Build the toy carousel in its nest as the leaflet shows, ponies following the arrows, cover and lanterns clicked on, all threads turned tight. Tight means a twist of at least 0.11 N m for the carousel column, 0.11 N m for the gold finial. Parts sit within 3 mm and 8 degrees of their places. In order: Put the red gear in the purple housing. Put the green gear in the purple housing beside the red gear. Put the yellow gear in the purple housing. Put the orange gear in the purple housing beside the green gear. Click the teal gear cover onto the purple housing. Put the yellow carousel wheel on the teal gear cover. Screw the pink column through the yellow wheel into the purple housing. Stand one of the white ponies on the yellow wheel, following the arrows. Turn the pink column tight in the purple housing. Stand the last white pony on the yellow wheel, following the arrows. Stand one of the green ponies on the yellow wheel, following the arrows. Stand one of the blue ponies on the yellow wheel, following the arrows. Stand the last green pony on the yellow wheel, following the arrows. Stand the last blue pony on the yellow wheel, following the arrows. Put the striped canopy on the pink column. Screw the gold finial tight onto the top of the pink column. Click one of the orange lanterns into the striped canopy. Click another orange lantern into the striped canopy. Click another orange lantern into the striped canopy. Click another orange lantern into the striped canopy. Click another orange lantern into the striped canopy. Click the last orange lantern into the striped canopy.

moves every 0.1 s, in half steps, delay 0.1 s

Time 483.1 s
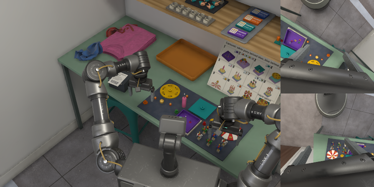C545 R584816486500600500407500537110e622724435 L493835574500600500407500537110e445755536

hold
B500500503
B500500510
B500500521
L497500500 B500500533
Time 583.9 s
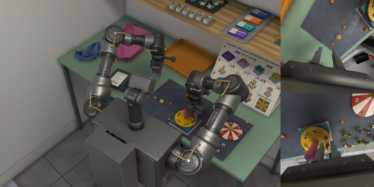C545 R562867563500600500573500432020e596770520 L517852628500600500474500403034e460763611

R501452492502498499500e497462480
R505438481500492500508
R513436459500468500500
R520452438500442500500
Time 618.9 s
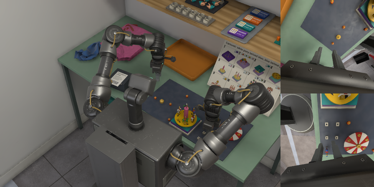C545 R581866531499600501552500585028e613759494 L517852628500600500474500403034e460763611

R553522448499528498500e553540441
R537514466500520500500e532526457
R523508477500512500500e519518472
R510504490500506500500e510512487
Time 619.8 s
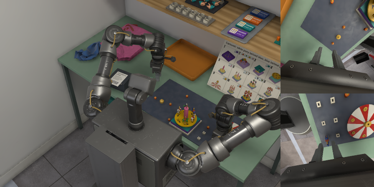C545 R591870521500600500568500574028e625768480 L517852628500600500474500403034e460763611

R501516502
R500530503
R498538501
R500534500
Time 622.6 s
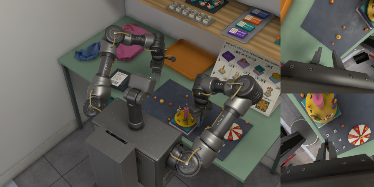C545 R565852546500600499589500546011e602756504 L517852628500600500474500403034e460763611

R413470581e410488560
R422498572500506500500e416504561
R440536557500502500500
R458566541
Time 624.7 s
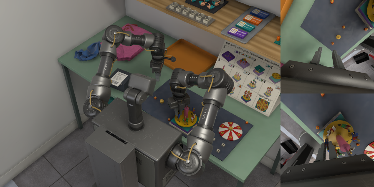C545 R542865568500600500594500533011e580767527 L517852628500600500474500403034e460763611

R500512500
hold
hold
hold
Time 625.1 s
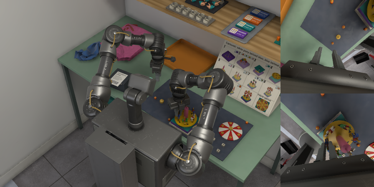C545 R542866568500600500595500533011e580768528 L517852628500600500474500403034e460763611

R500506500
R500498500
R500494500
R500490500
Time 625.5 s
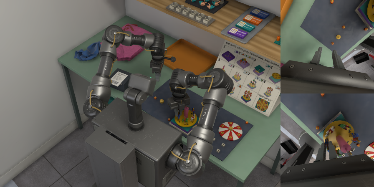C545 R542865568500600500594500533011e580767528 L517852628500600500474500403034e460763611

hold
hold
hold
hold
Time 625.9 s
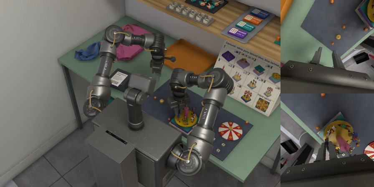C545 R542864568500600500594500533011e580767527 L517852628500600500474500403034e460763611

hold
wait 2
R500506500
R500512500500502500500
R500516500
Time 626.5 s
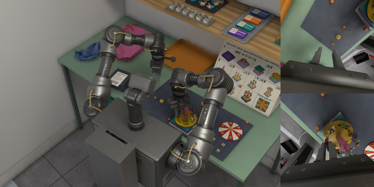C545 R542864568500600500594500533011e580767527 L517852628500600500474500403034e460763611

R500514500
hold
R503512500
hold
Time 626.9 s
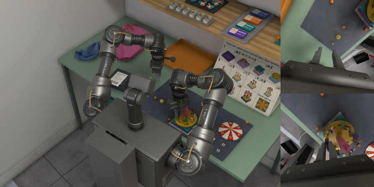C545 R542866568500600500595500532011e580768528 L517852628500600500474500403034e460763611

hold
hold
R502506499
R502500499
R502494499
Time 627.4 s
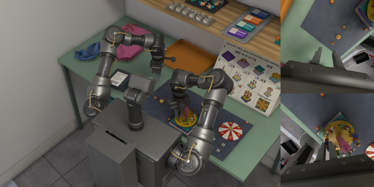C545 R542865568500600500595500532011e581768528 L517852628500600500474500403034e460763611

R502490499
R500492500
hold
hold
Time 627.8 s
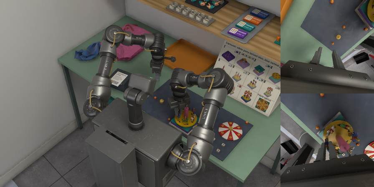C545 R542864568500600500595500532011e581767527 L517852628500600500474500403034e460763611

hold
hold
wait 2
R500504497
R500510497
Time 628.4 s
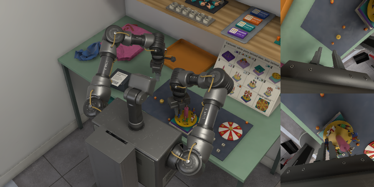C545 R542864568500600500595500532011e580767527 L517852628500600500474500403034e460763611

R502516499
R500514500
R500512500
hold
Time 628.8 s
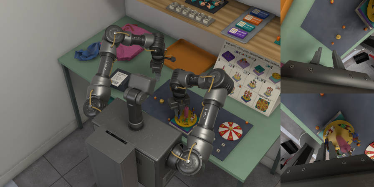C545 R542865568500600500595500532011e581768528 L517852628500600500474500403034e460763611

R500508500
R500500500500500500504
hold
hold
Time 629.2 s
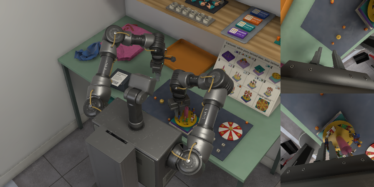C545 R542867568500600500595500532011e581769528 L517852628500600500474500403034e460763611

hold
hold
hold
hold
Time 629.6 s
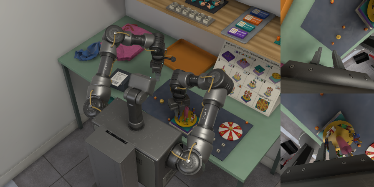C545 R542867568500600500595500532011e581769528 L517852628500600500474500403034e460763611

R500500500500500500510
R500500500500500500509
hold
hold
hold
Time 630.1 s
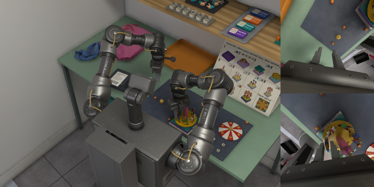C545 R542867568500600500595500532020e581769528 L517852628500600500474500403034e460763611

hold
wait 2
R500490500
R500474500
R500448500e495460481
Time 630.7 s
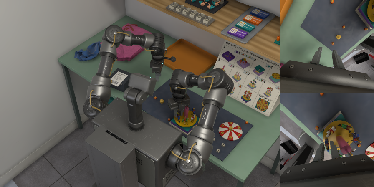C545 R542866568500600500595500532020e581769528 L517852628500600500474500403034e460763611

R500424497e495444471
R508400497e498432461
R519392495e504430453
R542406492
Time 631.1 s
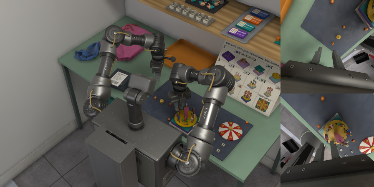C545 R543850567500600500595500532020e580759523 L517852628500600500474500403034e460763611

R564434488500500500520
R590480482
R610518477
R620550474
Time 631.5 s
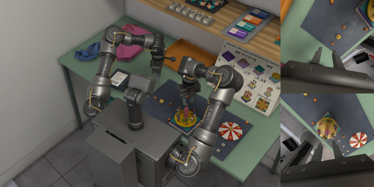C545 R556840565500600500595500532038e586751514 L517852628500600500474500403034e460763611

R620564474
R618572476
R617572477e563542471
R617572477
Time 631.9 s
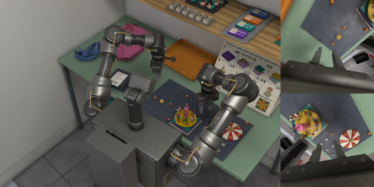C545 R580853560500600500595500532040e601758507 L517852628500600500474500403034e460763611

R615570475
R607566477e556554471
R596560480e553560474
R579548484
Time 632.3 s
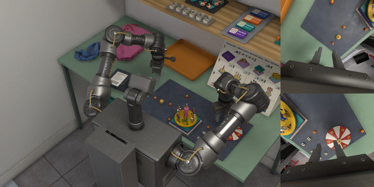C545 R601866556500600500595500532040e612767502 L517852628500600500474500403034e460763611

R561538487e530542484
R542524492e521532488
R523516494e517526489
R512506499
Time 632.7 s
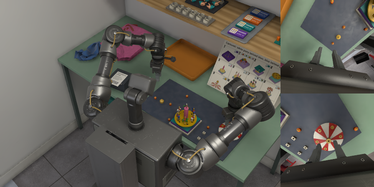C545 R612873554500600500595500532040e619776498 L517852628500600500474500403034e460763611

hold
hold
hold
hold
R500508500
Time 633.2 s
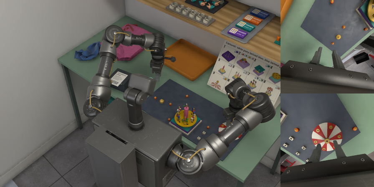C545 R613873553500600500595500532040e620778498 L517852628500600500474500403034e460763611

R500518500
R500532500
R500540500
R500536500
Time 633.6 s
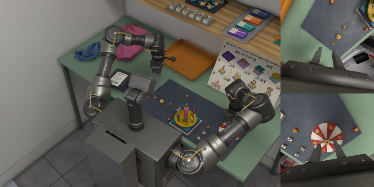C545 R613876554500600500595500532040e620780498 L517852628500600500474500403034e460763611

R500524500
R498510501
hold
R500500500
